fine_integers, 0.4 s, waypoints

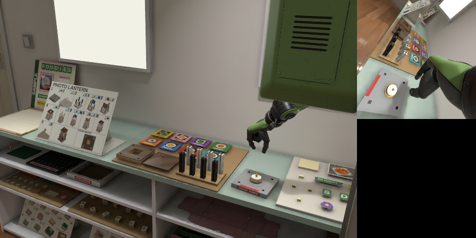R 274 -466 150, -7 -20 -98, 97 -26 -2, 17, tips 15 24 124, 15 68 125, 6 44 74, -10 40 66. Base. Camera -60 646 685, 49 -79 -35, -85 -53 1
27362,-46639,15041,23893,18437,-2740,1701,1529,2368,12442,1548,6773,12518,602,4364,7370,-1006,4018,6578,0,0,0

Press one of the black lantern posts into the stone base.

27488,-46577,15023,23808,18538,-2729,1536,1456,2540,12431,1459,6796,12507,599,4368,7398,-1006,4022,6609,0,0,1639
